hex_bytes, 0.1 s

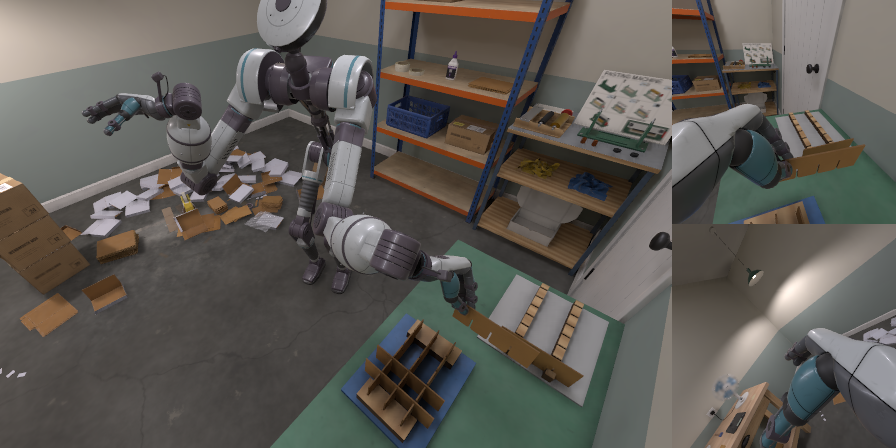R -702 350 853, -65 22 -73, -75 -7 65, 119, tips 21 -14 152, 30 130 154, 6 130 155. L 287 621 396, 40 85 -35, -69 3 -73, 0, tips 22 -47 152, 31 -65 155, 6 -67 154. Base. Camera 793, -2 67 74, 100 3 0

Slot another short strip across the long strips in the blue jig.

8008008008008008000008008008008008008008008008007678E379281780E7F2FFF800800800800800800800800800800800800
